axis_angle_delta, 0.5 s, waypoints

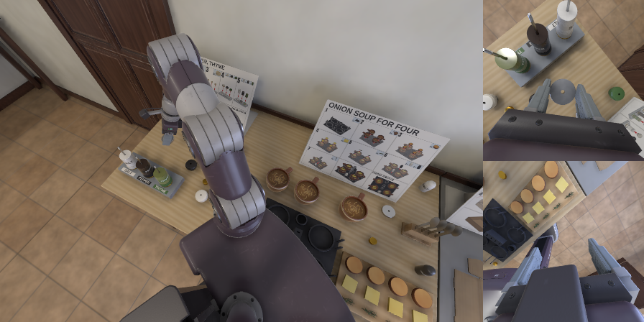R 239 -331 1174, 0 -1 -100, 0 -100 1, 94. L 15 638 1021, -38 16 -91, 38 93 1, 48. Base. Head 55 60. Camera -22 57 1690, 29 41 -87, 82 -57 0

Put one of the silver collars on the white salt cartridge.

right position: -0.1 0.0 0.0; rotation: 0.80 0.60 -0.05 0.1
left position: -14.3 3.8 4.2; rotation: 0.53 0.85 0.02 0.6; gripper: 3.6
base: 0.0 0.0 0.0
head: -0.1 0.0
